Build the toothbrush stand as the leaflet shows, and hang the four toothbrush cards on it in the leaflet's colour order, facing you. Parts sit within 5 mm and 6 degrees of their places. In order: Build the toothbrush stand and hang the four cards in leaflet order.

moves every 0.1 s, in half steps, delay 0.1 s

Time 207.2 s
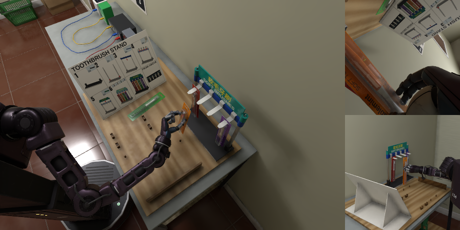C558 R501669354583483553445493583022t514520604i520560605m506551605r491536547l482535543e421669277

R537498505496494483500
R539498515499498491500
R535498520
R523498516500500500500
hold
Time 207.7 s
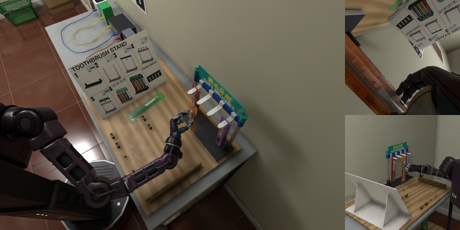C558 R509668357580477556442499582022t513521604i520560605m506551605r491536547l482535543e428669284

hold
hold
R497500502
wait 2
R496500505
hold
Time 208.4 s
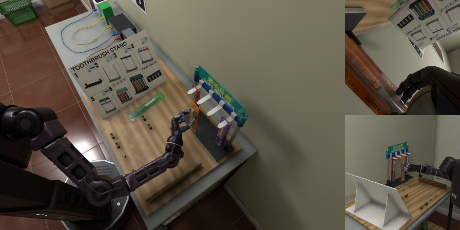C558 R509669357580477556442499582022t513520604i520560605m506551605r491536547l482535543e429669284

hold
hold
R502498503501500497500
R506496506499498496500
R511494510
R515496512
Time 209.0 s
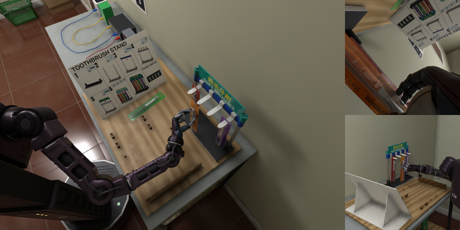C558 R511668358579476557442500581022t513521604i520560605m506551605r491536547l482535543e430669285

R517498515
R520500516
R524500518
R526498521
R530496524
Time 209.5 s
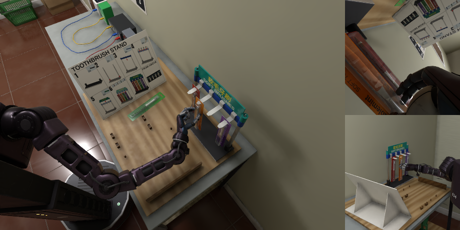C558 R516668362579476557441500581022t513521604i520560605m506551605r491536547l482535543e435668291

R527496523
R517498515
R505502508
hold
hold
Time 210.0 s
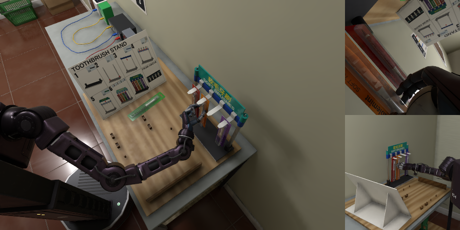C558 R520668365579476557442500581022t513521604i520560605m506552605r491536547l482535543e438667295

R496502501t502516496i499491498m499493497
Rt501505499i500497499m500497499
R494500499t500499500i500501500m500501500
Rt500497500i500504500m500503500
Rt500495500i500506501m500505500
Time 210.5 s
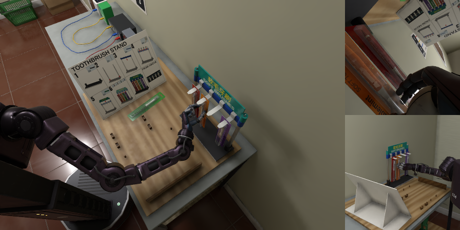C558 R520668364579476557442500581026t512518605i520561605m506554606r491536547l482535543e438668295

R496500501t500492500i500508500m500514499r500500501l500499503
R480498491t500495500i500503500m500512500r500498505
R464498481t500498500m499507500r500499504l501498505
R447500466i500498500l500500503
R439500461r500499503l500500502
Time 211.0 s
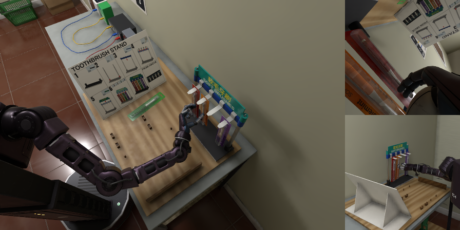C558 R515668361579476557442500581041t512512605i520566605m505566606r491535551l482533547e433669289

R443502463l500500501
R455500475r500499503l500500501
R474500486
R488500496l501500501
hold
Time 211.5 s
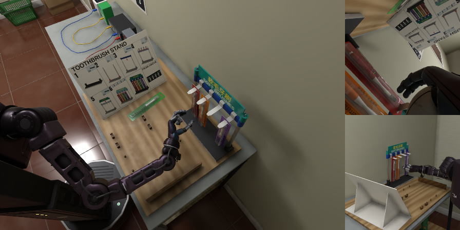C558 R506669355579476557442500581040t512513605i520565605m505566606r491533555l481534549e426670281

hold
Rl500499501
hold
R498498501
hold
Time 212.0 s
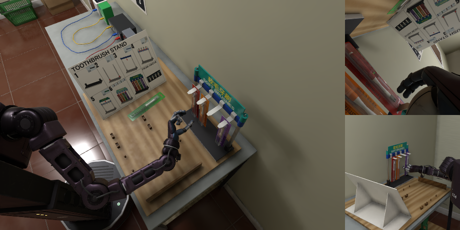C558 R506669355579476557442500581040t512513605i520565605m505566606r491533555l482533550e426670281

hold
R497498502
R493500512499496503500
R487506528498490508500e510500508
R477512549496482517500e515502516
R467518570494474523500e522502524
R454524587489466531500e529498529
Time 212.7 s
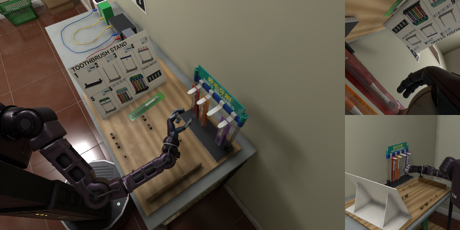C558 R503671360576482563436496577040t512513605i520565605m505566606r491533555l482533550e428670284

R442530598485462539500e533498536
R432534601479458545500e536496541
R425538604471458547500e541494548
R416542602463458550500e544492553
R412542596455462551500e543488555
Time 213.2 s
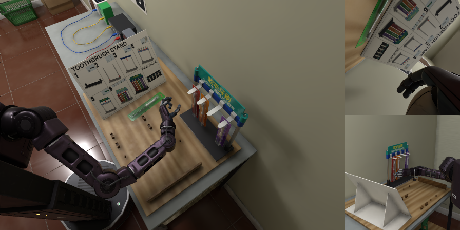C558 R488680384553516584418482555040t512513605i520565605m505566606r491533555l482533550e436669293

R411544584447466551500e543486558
R418544572442474547500e544480560
R425542561437482543500e541478559
R433536548435492535500e537476557
R445532536435500528500e532476556
